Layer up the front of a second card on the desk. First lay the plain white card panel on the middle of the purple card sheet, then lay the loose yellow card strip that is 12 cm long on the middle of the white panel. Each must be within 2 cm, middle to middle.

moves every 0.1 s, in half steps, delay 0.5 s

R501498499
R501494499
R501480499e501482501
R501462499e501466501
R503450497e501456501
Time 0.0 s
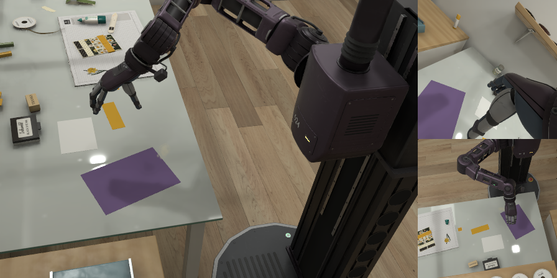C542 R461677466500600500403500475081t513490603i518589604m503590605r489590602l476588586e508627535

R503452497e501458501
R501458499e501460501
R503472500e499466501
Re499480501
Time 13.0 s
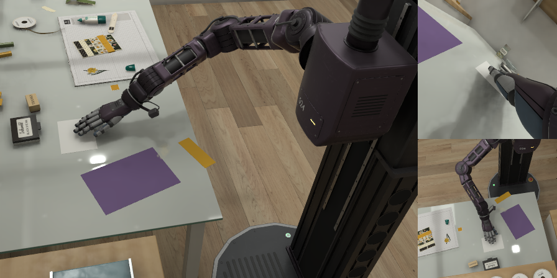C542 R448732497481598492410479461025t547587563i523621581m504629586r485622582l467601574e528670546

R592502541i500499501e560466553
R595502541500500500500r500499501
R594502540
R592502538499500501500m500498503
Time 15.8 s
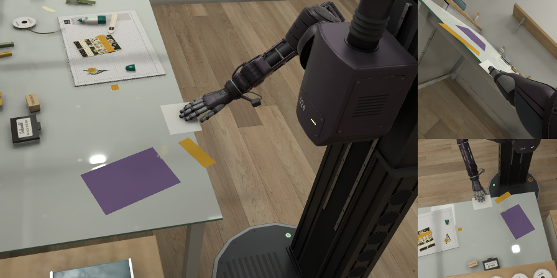C542 R519734524476596489412473462026t547587563i523621581m503629585r485622582l467602574e600660560

R503490506492498517500m500502497l500500499e541528459
R503488506490498526500m500504495l500500499
R503486503485496535500l500502497
R503486500482496538500
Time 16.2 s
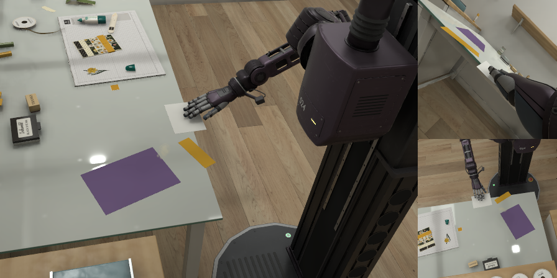C542 R521731524474596488412471462023t547587563i522620581m504625590r485622582l467602574e608663554

R501486501483496536500m500501499e509566413
R499486501483498536500e496550436
R499486501485498535500
R497488500488498527500
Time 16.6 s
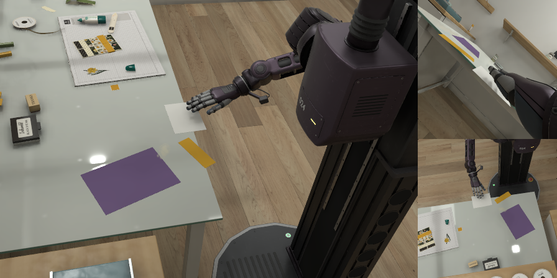C542 R522728526455587479421450464024t547587563i523620581m504628586r485622582l467600575e618675538

R497490500492498520500
R497494500496498510500
hold
hold
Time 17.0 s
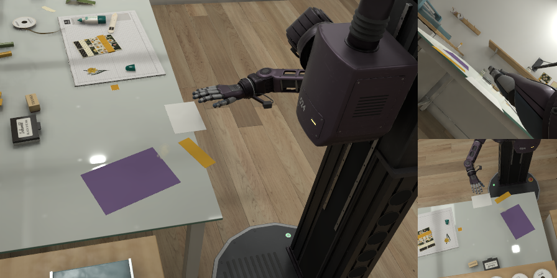C542 R521725526437572470435430470025t547587563i523620581m504629585r485622582l467601575e619687523

hold
R500500497500500500500
hold
Rt510492505i499496506m500498503
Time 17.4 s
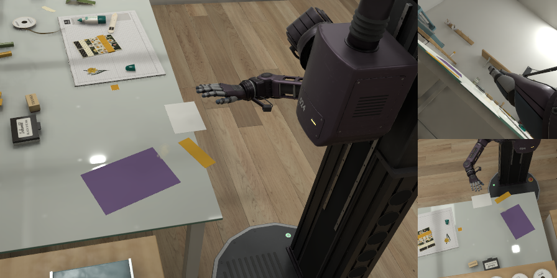C542 R521723526431564466442423472025t547587563i523620581m504629585r485622582l467601575e617690520

Rt519470519i497487514m499488511r501497503l500501499
Rt510445533i496479517m499476516r502485512l503497503
Rt479427537i496474517m499469515r503480515l506494506
Rt454431524m500476509r503479513l508488510
Rt456454508m500485504r502483508
Rt476476499i500496502m500493501r501488505
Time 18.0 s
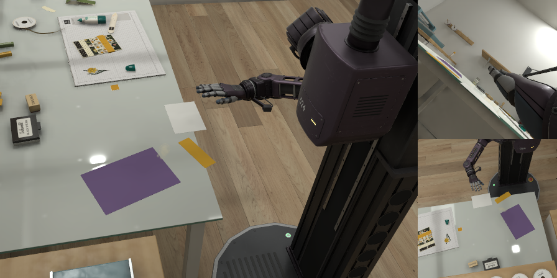C542 R521723526431564466443423472027t552583565i522618584m504628587r485622582l467601575e617690520

Rl501497502
Rt494496499
Re504484522
Re506472541
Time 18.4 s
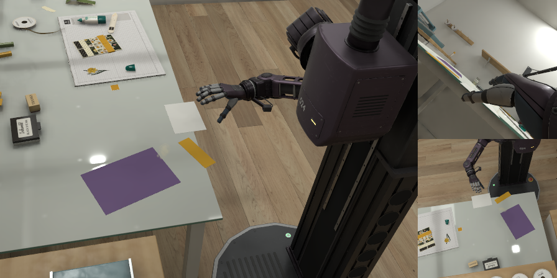C542 R521723526431564466443423472076t532505606i518592603m503595605r489599599l474593582e617690520

R499500499t499500500e505466548
R499500499499502501500t500512501i500487501m500489500r500489500l501492504e503478532
R498502496497502506500t500513501i500485501m500488500r500488500e499500504
R500504494495506514500t500513500i500487500m500488500r500490499e495522476
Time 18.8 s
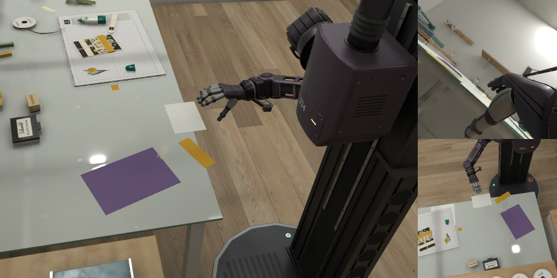C542 R521723526431564466443423472081t515489603i518589604m503590605r489590602l476588586e617689521

R498506493491508524500t500511500i500489500m500488500r500490499l500493503
R497508492489512530500t500513500i500488500m500488500r500488500l500482502
R495510490486512533500t500513500i500488500m500488500r500488500
R495510490486512533500t500511500i500489500m500488500r500488500l500489500e468540455
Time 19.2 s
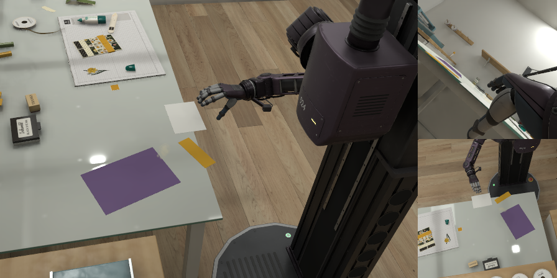C542 R521723526430563466443423473074t513496605i518581606m503584605r489584603l477584588e618685527

R493508490489510530500t500508500i500495500m500495500r500490500l500496500e468530473
R483508489491508524500t500502500i500497500m500495500r500495500l500496500e468522487
R471506487494506516500t500503500m500496500r500497500l500497500
R464502486t500505499i500495499m500497499
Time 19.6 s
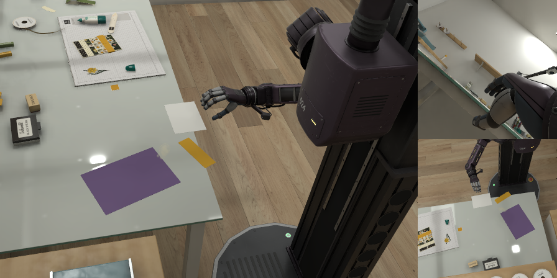C542 R520725525417545467459411483040t513513605i518564605m503567605r489568602l477565592e614693516

R465500487t500502500i500499500m500498500
R470498489500500500500
R480500492
R488500495i500501500
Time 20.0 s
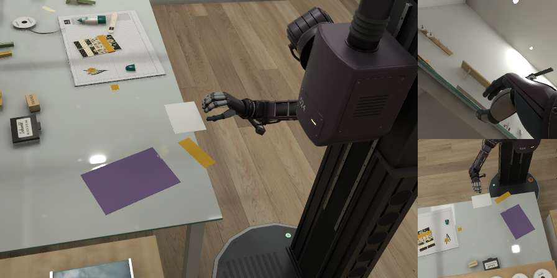C542 R518725524409527470474404491027t513520605i518558605m503560605r489559602l477560592e607699512

hold
hold
hold
hold
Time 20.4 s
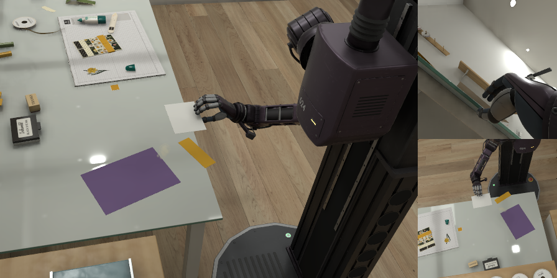C542 R511725521408526471476403492022t513522604i518556605m503557605r489558602l477559592e603701511

hold
R497500497
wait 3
Rt500505500i500495500m500495500r500495500l500495500
hold
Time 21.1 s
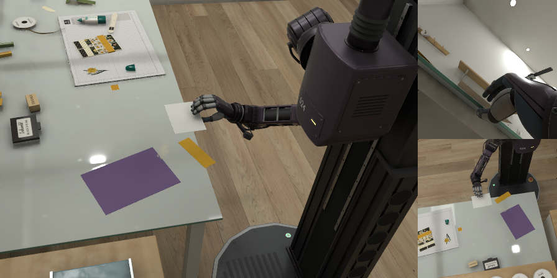C542 R510725521408526471475403492023t513522605i518557605m503557605r489558602l477559592e603701511

Rt500505500i500495500m500495500r500495500l500495500
Rt500505500i500495500m500495500r500495500l500494500
Rt500505500i500495500m500495500r500495500l500494500
Rt500505500i500495500m500494500r500495500l500494500
Rt500505500i500494500m500494500r500495500l501494500
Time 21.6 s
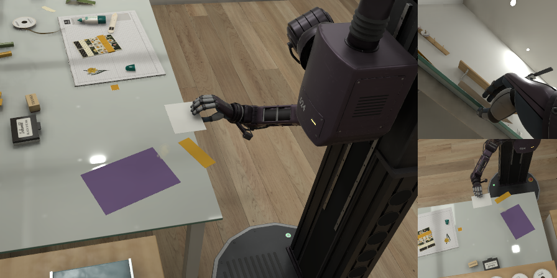C542 R510725521408526471475403492016t513525605i518553605m503553605r489554602l477555592e603701511

Rt500505500i500494500m500494500r500495500
R500498497t500505500r500495500
R500494497t500505498i500498498m500499498r500494500l500496500
R499486499501500499500t501506497m500499498
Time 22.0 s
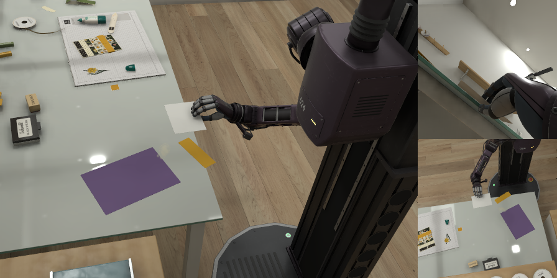C542 R510725521408526471475403492005t513531605i518548606m503547606r489548602l476548592e603701511

R499474499501500496500r501498499
R497462497502500491500r501498499e529482513
R497450497505500486500t500504499i499497500r500499500e538474518
R493444496508500480500i499496499r500501500e538472518
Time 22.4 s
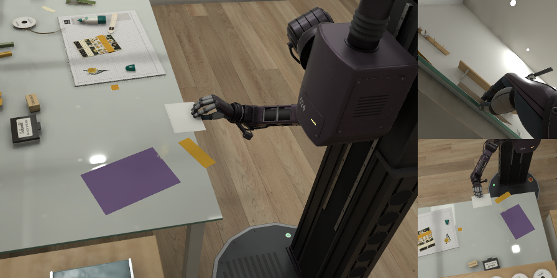C542 R510725521408526471475403492000t513533605i518544605m503544605r489542603l477543592e603701511

R487444496509500476500r500499500e534468525
R484450494509500476500
R486462495506500481500
R491476495504500487500
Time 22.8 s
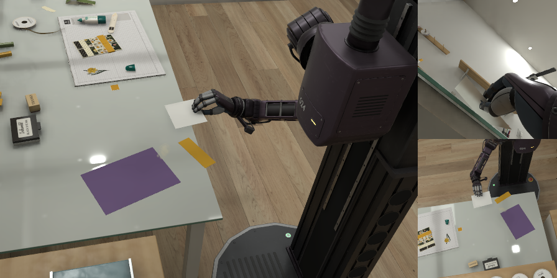C542 R510718521410532471470405490000t513534604i518545605m503544605r489541602l477541592e609698513

R496488496
hold
hold
R491498483501498501500
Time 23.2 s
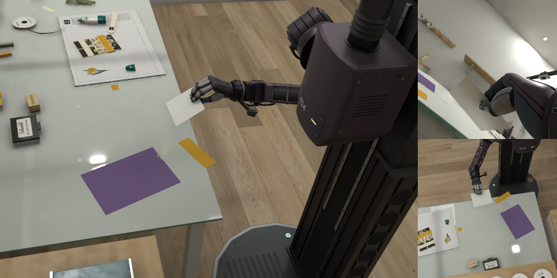C542 R507708520417549473454413485000t513534604i517544605m503544605r489541603l477541592e615691520

R480496463504494501500
R465492435510486501500
R457490414513482501500
R451490403513480501500
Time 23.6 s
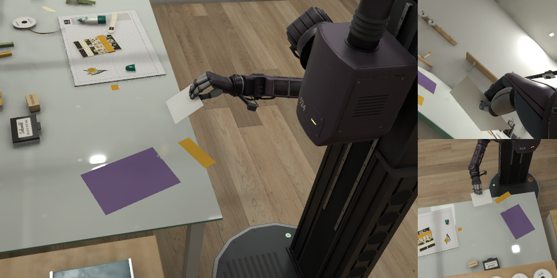C542 R507707520418550473452413485000t513534604i517544605m503544605r489540603l477541592e615690522

R449492399511482500500
R447498398510484498500
R449502396508486500500
R449504396508486500500
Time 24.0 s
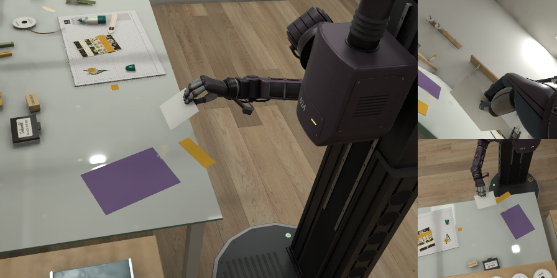C542 R501706508420551470455414476000t513534604i517544605m503543605r489540603l477541592e610692525

R447504398508486500500m500499500r500498499l500499500
R451506403508488500500
R454510409506490500500
R461516418504492501500
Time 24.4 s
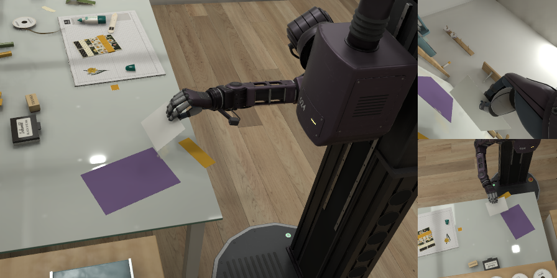C542 R491705488423554464458416465000t513534604i517544605m503543605r489540603l477541592e596696531

R469522433503496500500
R478524453
R486524468
R494520483
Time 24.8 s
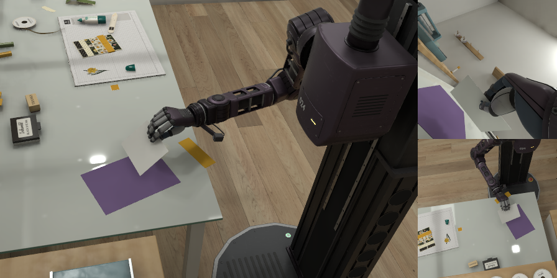C542 R480707468426555461461418458000t513534604i517545605m503543605r489540602l477540592e575699534

R498514493t499505498i500497499
hold
hold
hold
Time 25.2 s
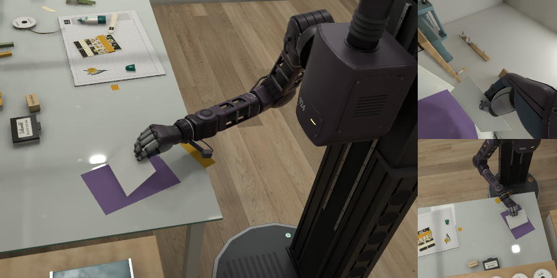C542 R475711457427556461462419456000t513534604i517545605m503543605r489540602l477540592e568703527

Rt500502500i500499500
Rt500500501i499500500r500499500
Rt500498500i500502500m500502500r500502500l500502500
Rt500496500i500504500m500505500r500505500l500504500
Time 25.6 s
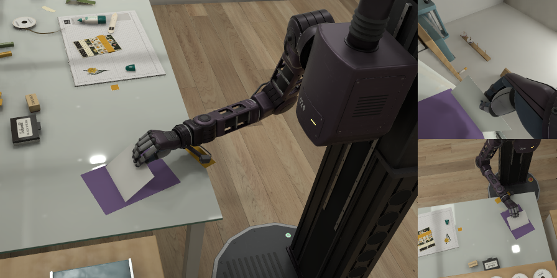C542 R475713457427556461462419456000t512534604i517545605m503543605r489540602l477540592e569704524

Rt500489499i500512500m500512500r499517501l500512500
Rt500489500i500511500m500513501r499517500l500516500
Rr500513500
Rr501505499
Rl500504500
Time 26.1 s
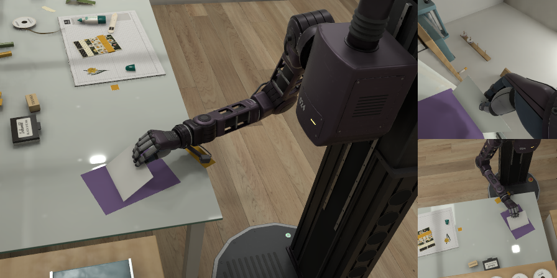C542 R475713457427556460462419456000t513532605i517546606m503544605r489540602l477541592e569704524

Rl500503500
hold
hold
R499502499500500497500
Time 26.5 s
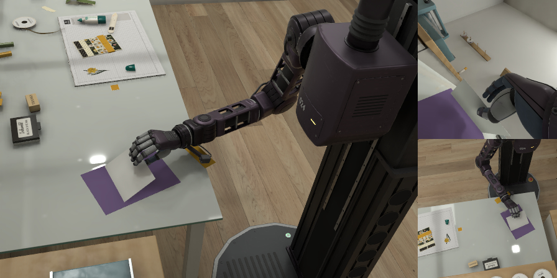C542 R475713457427556461462419456023t512522605i517557605m503557606r488558602l477557592e569704524

R499508499498500490500
R500516500498500482500
R500524503497502473500e457472547
R502528504496502472500e459472541
R506522508498502476500e472476534
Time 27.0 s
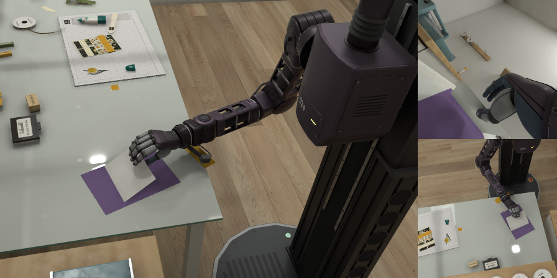C542 R475713457427556460462419456025t513521605i517558605m503558606r489558602l477560592e568704525

R510514509499500483500
R514508508500500492500
R514502508500500497500
R517500508t500498500
